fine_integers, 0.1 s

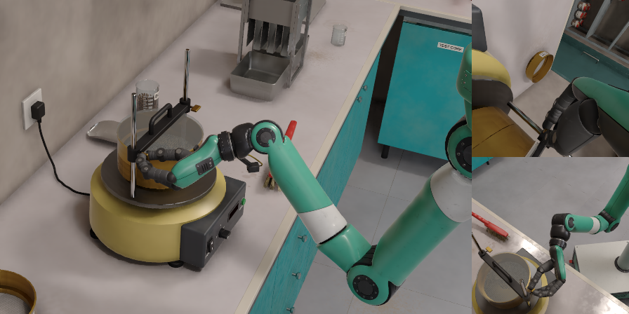R 596 428 285, 84 52 -17, -55 78 -29, 2, tips 21 46 153, 30 66 155, 5 70 154. Camera -753 934 1257, 74 -39 -55, -42 -90 8
59552,42835,28460,-7255,15828,1885,150,2132,4601,15285,3003,6626,15473,530,6956,15415

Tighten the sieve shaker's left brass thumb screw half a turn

59575,42808,28579,-5381,17094,4462,0,2349,6195,14793,2935,5550,15065,577,6345,15131
